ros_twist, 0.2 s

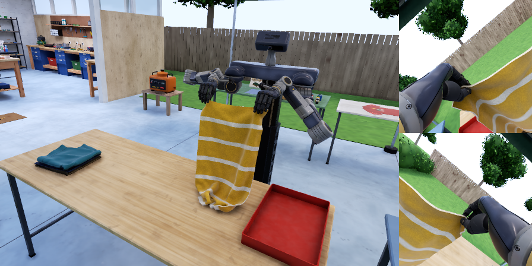R 464 -190 1284, 56 11 -82, 81 16 57, 0, tips 19 48 121, 20 59 125, 4 45 124, -12 47 122, -28 49 109. L 469 81 1286, 56 -13 -82, -80 19 -58, 0, tips 15 -40 125, 22 -51 126, 3 -48 125, -13 -47 122, -28 -49 109. Base. Camera 1627 415 1627, -81 -45 -37, -50 87 4

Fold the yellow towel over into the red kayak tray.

right_twist: {linear: {x: 0.000, y: 0.004, z: 0.082}, angular: {x: 0.00, y: 0.00, z: 0.00}}
right_gripper: {position: 0.000}
right_thumb: {thumb_x: 0.000, thumb_y: 0.000, thumb_z: 0.000}
right_index: {index_x: 0.000, index_y: 0.000, index_z: 0.000}
right_middle: {middle_x: 0.000, middle_y: 0.000, middle_z: 0.000}
right_ring: {ring_x: 0.000, ring_y: 0.000, ring_z: 0.000}
right_little: {little_x: 0.000, little_y: 0.000, little_z: 0.000}
left_twist: {linear: {x: -0.003, y: 0.004, z: 0.085}, angular: {x: 0.00, y: 0.00, z: 0.00}}
left_gripper: {position: 0.000}
left_thumb: {thumb_x: 0.000, thumb_y: 0.000, thumb_z: 0.000}
left_index: {index_x: 0.000, index_y: 0.000, index_z: 0.000}
left_middle: {middle_x: 0.000, middle_y: 0.000, middle_z: 0.000}
left_ring: {ring_x: 0.000, ring_y: 0.000, ring_z: 0.000}
left_little: {little_x: 0.000, little_y: 0.000, little_z: 0.000}
cmd_vel: {linear: {x: 0.000, y: 0.000}, angular: {z: 0.00}}
